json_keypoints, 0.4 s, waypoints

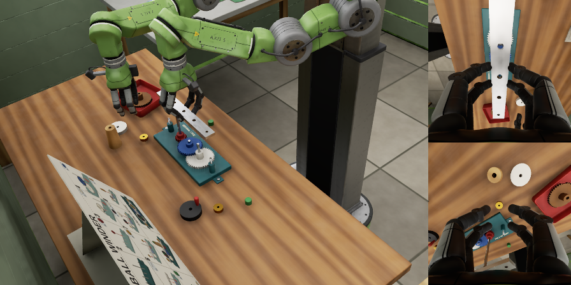R 579 -154 984, -1 0 -100, -52 -86 0, 30, tips 18 -23 147, 18 23 146, -18 23 146, -18 -23 146. L 480 5 1010, 0 0 -100, 100 1 0, 23, tips 18 20 146, 18 -20 146, -18 -20 146, -18 20 146. Base. Camera 903 921 1780, -36 -65 -67, -83 56 -10
{"right": {"points": [580.0, -154.3, 1104.1, 591.7, -132.6, 984.1, 565.8, -175.3, 984.2], "thumb": [18.1, -22.9, 146.5], "index": [18.4, 23.1, 146.4], "middle": [-18.4, 22.8, 146.1], "ring": [-18.4, -22.7, 146.3]}, "left": {"points": [479.8, 5.0, 1130.0, 501.6, 5.0, 1010.0, 458.4, 4.7, 1010.0], "thumb": [18.4, 19.7, 146.0], "index": [18.4, -19.6, 145.7], "middle": [-18.4, -19.5, 145.5], "ring": [-18.4, 19.7, 145.8]}, "base": [0.0, 0.0, 0.000]}

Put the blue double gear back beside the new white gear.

{"right": {"points": [578.7, -154.6, 1017.7, 591.7, -132.6, 897.7, 565.8, -175.8, 897.6], "thumb": [18.1, -23.1, 146.6], "index": [18.4, 23.4, 146.5], "middle": [-18.4, 23.1, 146.2], "ring": [-18.4, -23.0, 146.3]}, "left": {"points": [480.6, 4.9, 1130.4, 494.9, 4.8, 1010.4, 466.5, 4.5, 1010.3], "thumb": [18.5, -5.2, 134.0], "index": [17.4, 15.5, 126.6], "middle": [-19.4, 16.4, 125.6], "ring": [-19.4, -17.4, 124.8]}, "base": [0.1, 0.1, 0.000]}
